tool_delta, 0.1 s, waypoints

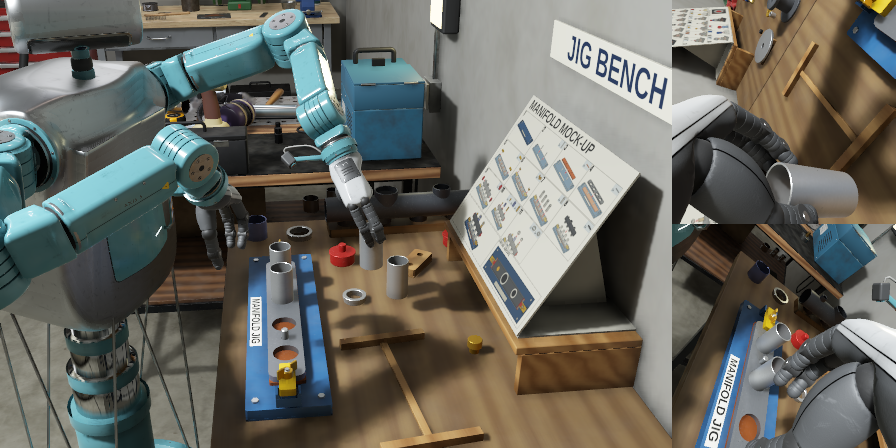R -176 505 982, 7 100 0, 25 -2 97, 51, tips 15 14 125, 21 80 125, 4 80 126. L 51 540 1109, 33 94 10, -27 0 96, 34, tips 15 -23 124, 22 -71 125, 4 -72 125. Base. Camera 713, 0 43 90, 100 1 0

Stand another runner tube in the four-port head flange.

R499440489501500500501t500500500i500500500m500500500 L575486472500501500486t501481495i499512497m500506498 B500500500
